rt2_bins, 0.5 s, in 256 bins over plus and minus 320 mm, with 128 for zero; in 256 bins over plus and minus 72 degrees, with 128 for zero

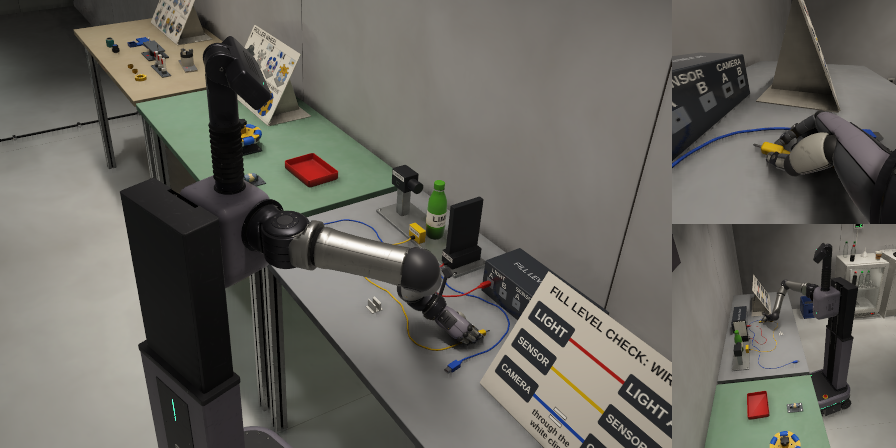R 446 -425 10, 68 -30 -67, -40 -92 0, 2, tips 14 29 104, 14 50 105, 5 37 59, -9 34 53. Base. Camera -745 -1107 1176, 60 59 -54, 70 -71 1

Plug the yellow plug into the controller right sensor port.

0 138 118 140 128 128 129 254 128 125 129 127 131 129 128 128 127 128 128 126 128 128 128
